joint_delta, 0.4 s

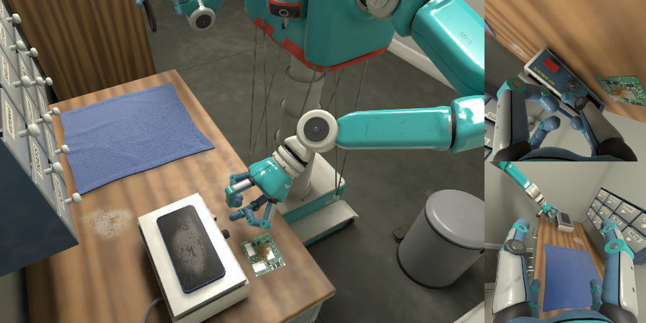R joints 28 20 3 135 78 -84 99, 382 -105 275, 29 92 -28, 85 -38 -36, 126, tips 0 -73 123, 72 0 123, 0 72 123, -72 0 123. L joints 7 80 -28 124 -159 45 -113, 470 426 65, 79 1 -61, -61 1 -79, 6, tips 0 0 123, 19 0 91, 0 -19 91, -19 0 91. Torso joints 433. Camera 611 748 586, -30 -61 -73, -88 47 -2

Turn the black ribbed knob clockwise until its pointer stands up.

L540457470459497504473500t500500500i500500500m500500500r500500500
